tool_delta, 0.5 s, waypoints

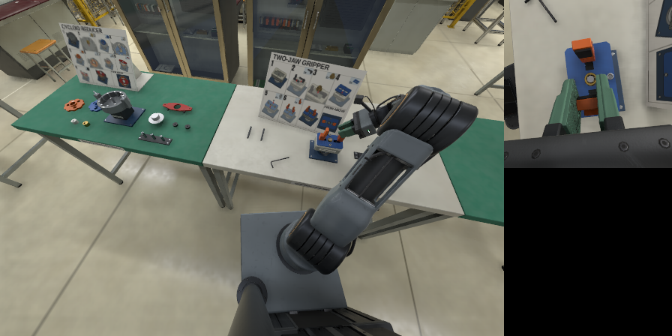R 369 512 478, -67 73 15, 21 0 98, 20. Base. Camera 661, 0 86 51, 100 0 0

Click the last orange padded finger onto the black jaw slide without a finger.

R491500507500500500480 B500500500
